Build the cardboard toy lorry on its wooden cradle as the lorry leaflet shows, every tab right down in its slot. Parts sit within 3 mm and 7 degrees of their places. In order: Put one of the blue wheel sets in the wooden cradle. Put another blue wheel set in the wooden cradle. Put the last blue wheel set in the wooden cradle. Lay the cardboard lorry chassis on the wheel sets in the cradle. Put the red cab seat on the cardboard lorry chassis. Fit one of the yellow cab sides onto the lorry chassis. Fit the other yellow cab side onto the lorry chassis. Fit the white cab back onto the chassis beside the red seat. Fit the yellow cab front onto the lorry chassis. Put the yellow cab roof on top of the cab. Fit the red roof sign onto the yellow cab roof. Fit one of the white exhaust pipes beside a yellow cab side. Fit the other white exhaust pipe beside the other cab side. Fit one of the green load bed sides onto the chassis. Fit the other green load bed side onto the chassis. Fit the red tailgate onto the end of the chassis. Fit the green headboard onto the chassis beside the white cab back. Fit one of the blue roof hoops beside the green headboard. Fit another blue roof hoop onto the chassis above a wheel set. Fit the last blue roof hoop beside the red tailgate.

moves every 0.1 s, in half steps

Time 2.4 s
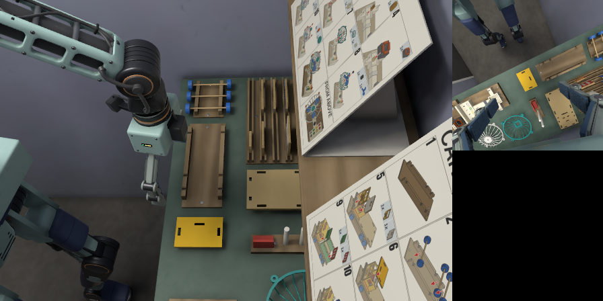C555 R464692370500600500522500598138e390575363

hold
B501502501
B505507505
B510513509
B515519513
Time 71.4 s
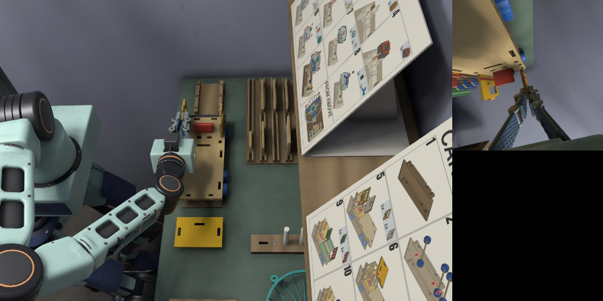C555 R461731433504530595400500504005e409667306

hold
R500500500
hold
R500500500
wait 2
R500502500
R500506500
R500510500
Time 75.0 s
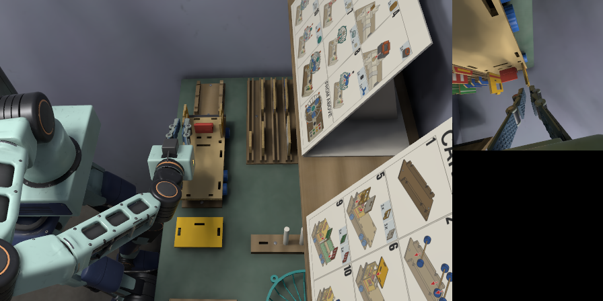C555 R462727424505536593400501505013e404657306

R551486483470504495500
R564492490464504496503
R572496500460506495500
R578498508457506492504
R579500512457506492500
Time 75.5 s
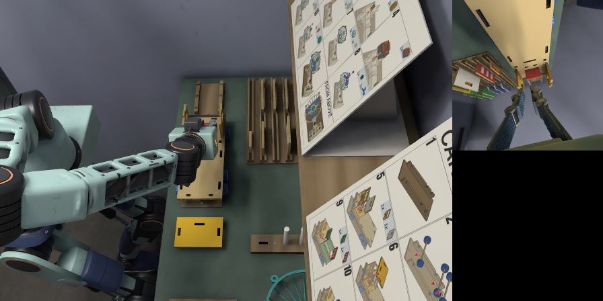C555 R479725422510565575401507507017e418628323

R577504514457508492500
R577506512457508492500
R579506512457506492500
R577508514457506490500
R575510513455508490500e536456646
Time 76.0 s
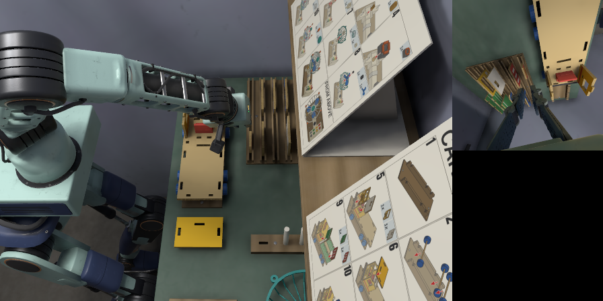C555 R500727426519588544402517508017e433606360

R573510513457508490500e535478631
R577512514457506490500e539494624
R579512514459506492500
R575514511463506493500
R560520506470506495500
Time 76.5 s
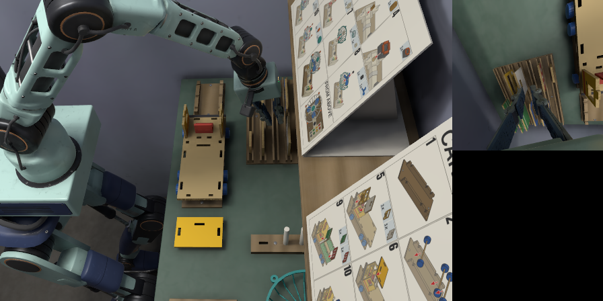C555 R521729431526596509404526505017e444606390

R537530500480504497500
R519528496490502498500
R509520496
R503508497498500500500
R500504498498500500500
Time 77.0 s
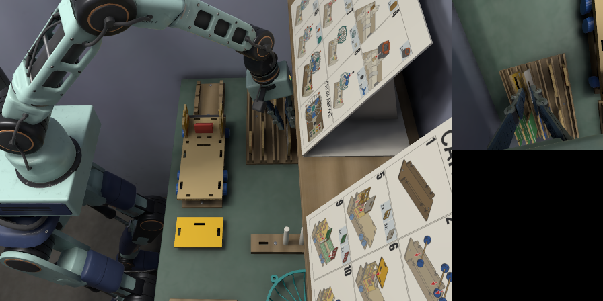C555 R527734431528596500404528504017e449610398

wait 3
R500500500
hold
hold
R504510499
R506522499
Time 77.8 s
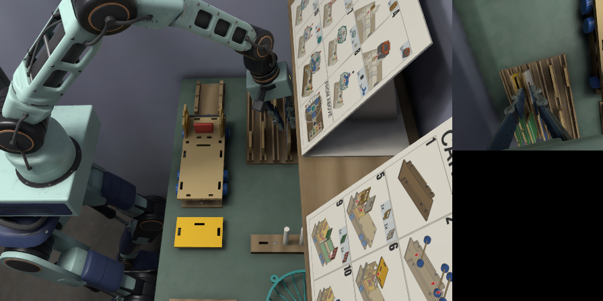C555 R527735431528596499404528504017e449611398

R508526500
R506524499
R506520499
R506518499
hold
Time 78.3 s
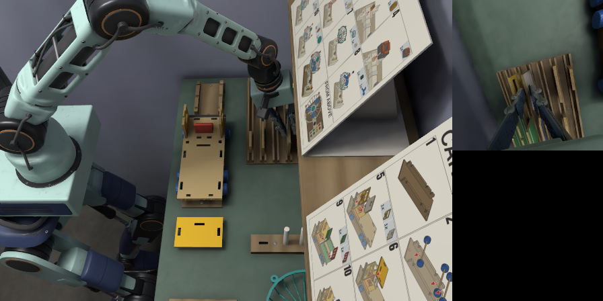C555 R529741430528596499404528504017e453614399

R500502500
R500500500500500500489
R500500500
hold
hold
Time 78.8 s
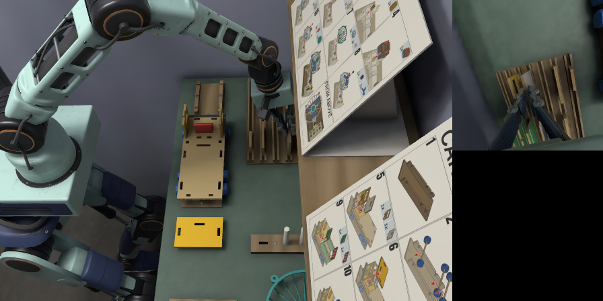C555 R529742430527596499404527504007e453615399

hold
hold
R496496501500500500497
R490492500
R490490500
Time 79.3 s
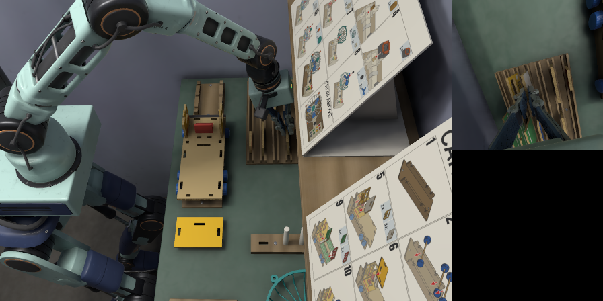C555 R527741431527596499404527504006e453614399

R496490499500500498500
R496494499
R496494501
R494494501
R494496501
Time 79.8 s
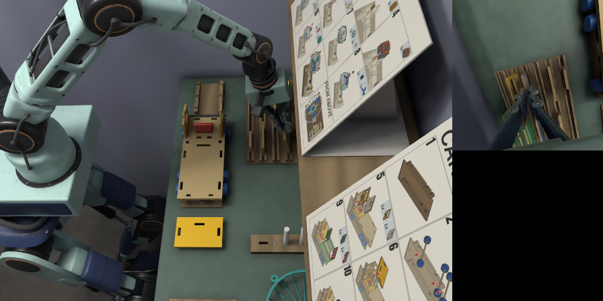C555 R525739431527596499404527504005e451612399

R492498500
R494496501
R494484501
R492470500500504500500
R480458499504514501500
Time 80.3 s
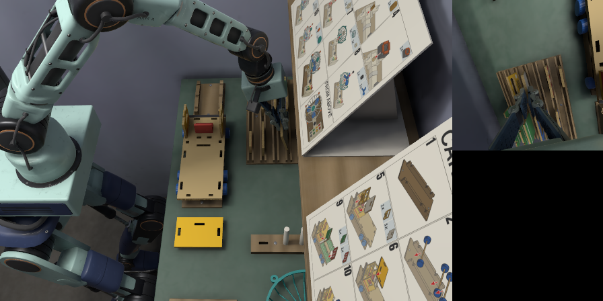C555 R523734431528596499404528506004e448609399

R462454497507528504500
R446450496511544505500
R433452495513554507500
R428456493513560507500
R428456493513564507500
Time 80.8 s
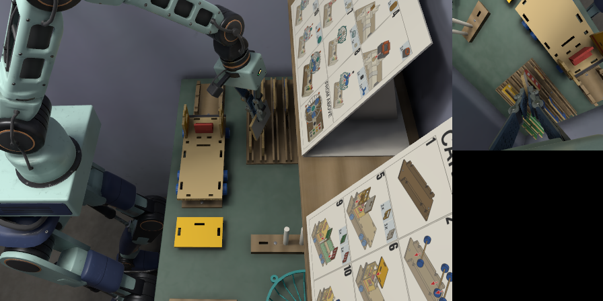C555 R507721429523597498417521552004e433598399

R428456493513564507500
R428458493513566507500
R425462497512566509500
R428470500510564509500
R427480504511566507500
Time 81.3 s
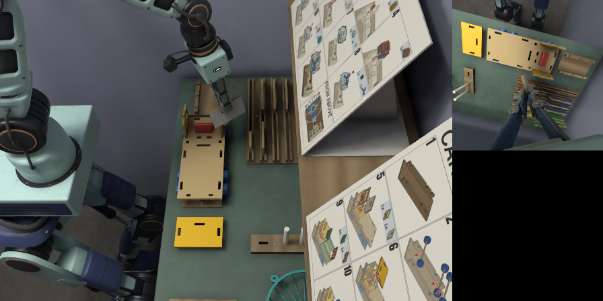C555 R487711429516599498461509592004e414590399

R424488509511564507500
R429498512509554504500
R440508511507544504500
R461520507505528503500
R479528503504516501500
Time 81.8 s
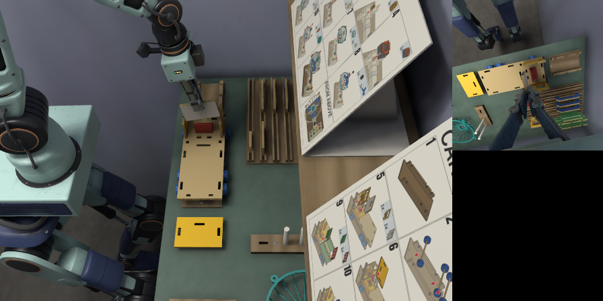C555 R472713431513599499501501600004e403587399

R491524502502508500500
R496512501502504500500
hold
R500502500
hold
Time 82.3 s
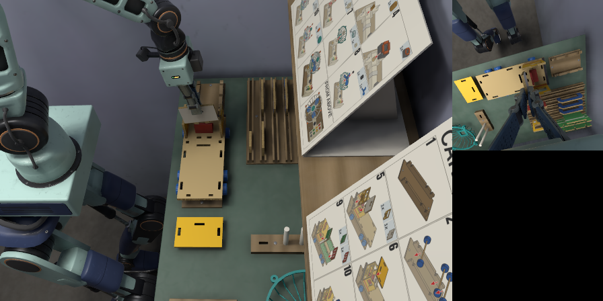C555 R471716431513599500504500600004e404588399

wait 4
R500502500
R500506502498500501500
R500510502
R500510500
R498510500
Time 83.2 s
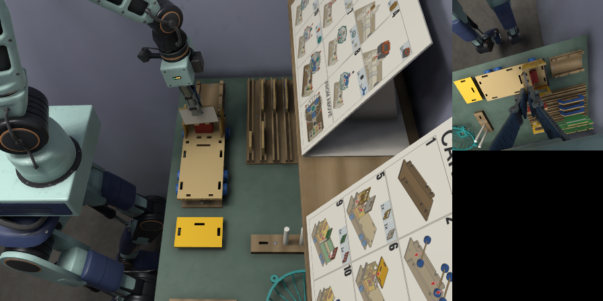C555 R471717432513599499504501600004e406588400

R496510499
R496510501
R498510500
R500508500
R502506500500500502500
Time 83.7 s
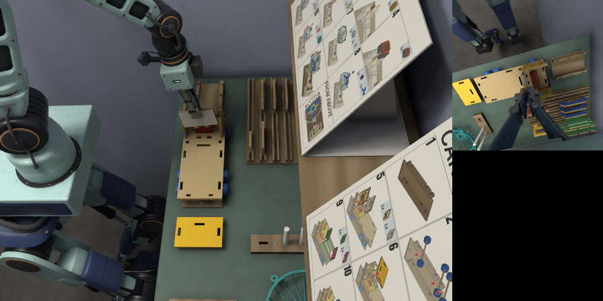C555 R470720432513599499504501600004e408589401

R502504500499500504500
R502502500501500504500
R502502499501500504500
R502502499
R504504501499500504500
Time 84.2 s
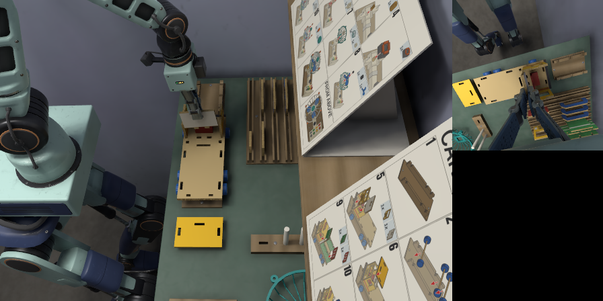C555 R471721432509600499504501600004e411589401

R504502501499500504500
R502502499501500504500
R502502499
R502504500499500504500
R502504500499500504500
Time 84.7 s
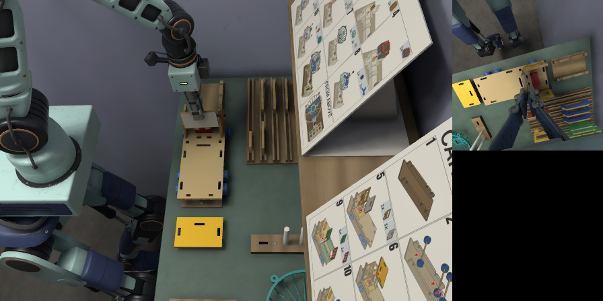C555 R472722432506600499504501600004e414590401

R502502500501500504500
R502502500501500504500
R504504501
R504504499499500504500
R502504499
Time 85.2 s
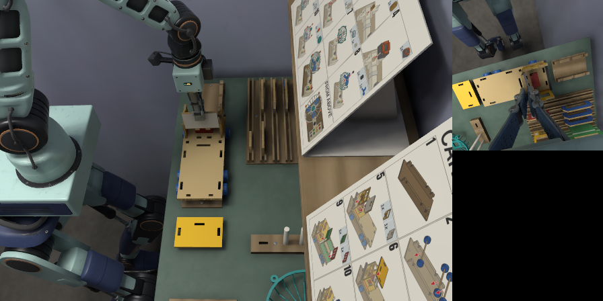C555 R472722432502600499504501600004e416591401

R500506500
R500508500
R500510500500500502500
R500512500
R500512500
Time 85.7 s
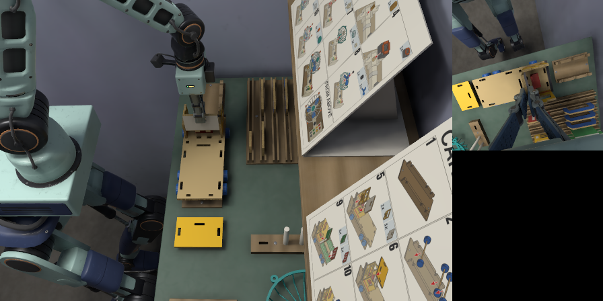C555 R473725432500600499504501600004e419592402

R500510500
R500510500
R500510500
R500510500
R500512500
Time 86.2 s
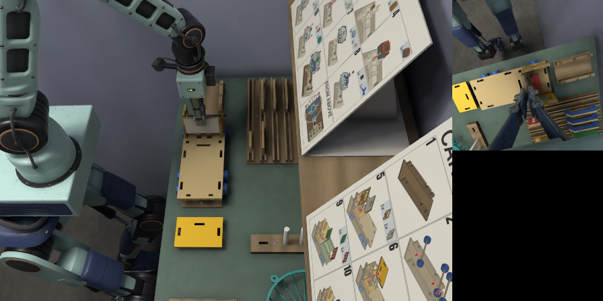C555 R473728432500600498504501600004e421593402

R500512500
R500510500
R500510500
R500510500
R500510500
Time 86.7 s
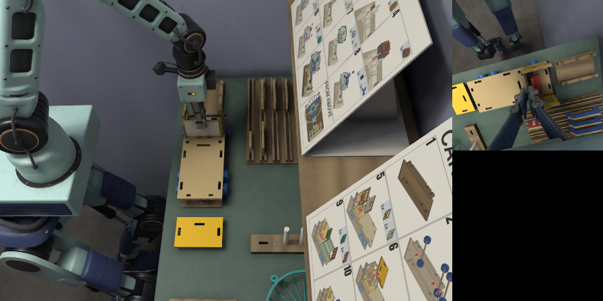C555 R473731432500600499504501600004e423594403

R500510500
R500510500
R500510500
R500508500
hold
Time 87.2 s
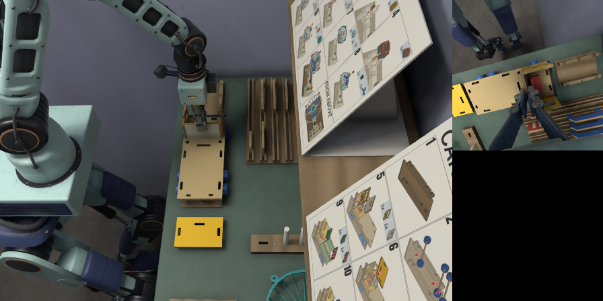C555 R473733432500600499504501600004e425595404

hold
R500502500500500500507
hold
hold
hold
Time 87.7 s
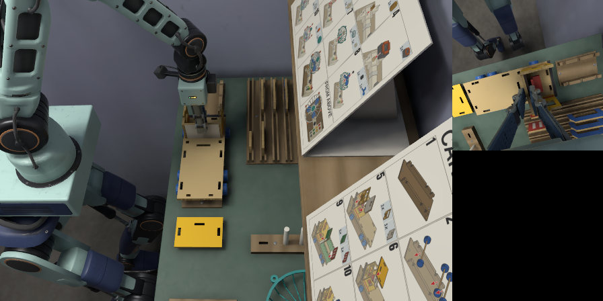C555 R473734432500600499504501600013e426595404

hold
hold
R500486500
R500470500
R502458500500496498500
R506456499500492498500
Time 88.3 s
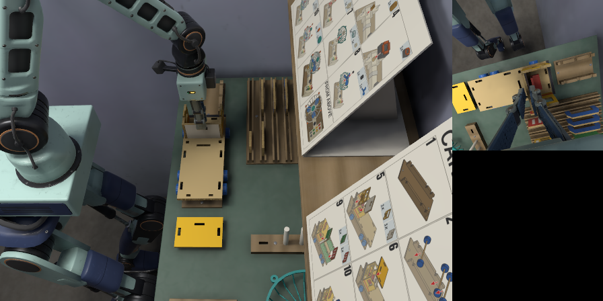C555 R473728432501600499503501600013e421593402

R523464499501482496500
R541478499499472494500
R558492499498458489500
R570498500495446487503
R579500498493440484500
